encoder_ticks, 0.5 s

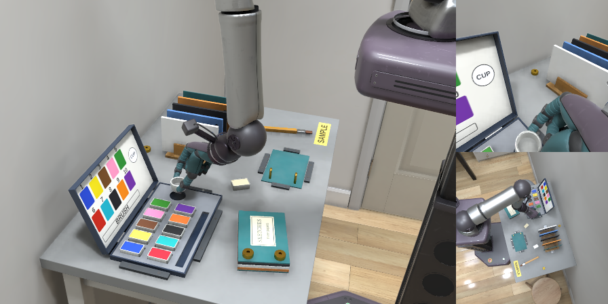R joints -24 85 10 101 45 -57 40, 482 167 49, 38 32 -87, 64 -77 0, 18, tips 15 23 124, 15 70 125, 7 43 68, -10 41 61, -22 40 55. Torso joints 903. Base. Camera 27 931 705, 34 -77 -54, -90 -43 4
1773,3020,2157,3195,2555,1399,2504,18,15,23,124,15,70,125,7,43,68,-10,41,61,-22,40,55,903,0,0,2048

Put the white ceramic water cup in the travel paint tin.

1771,3043,2156,3173,2550,1399,2505,3,17,28,123,15,66,125,7,43,69,-10,41,61,-21,40,55,903,0,0,2048
